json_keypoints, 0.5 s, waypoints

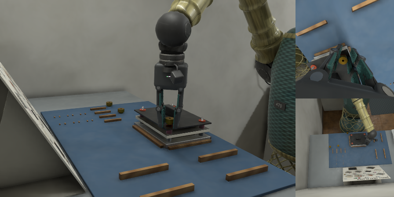R 706 191 90, -1 0 -100, 90 -44 -1, 26. Base. Camera 991 931 342, -28 -93 -24, -96 28 3
{"arm": {"points": [707.5, 191.6, 210.2, 686.0, 201.4, 90.4, 726.9, 181.1, 90.1]}, "base": [0.0, 0.0, 0.000]}

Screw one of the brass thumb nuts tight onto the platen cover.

{"arm": {"points": [693.7, 171.7, 210.4, 672.3, 179.5, 90.4, 714.3, 163.1, 90.4]}, "base": [0.2, 0.0, 0.000]}
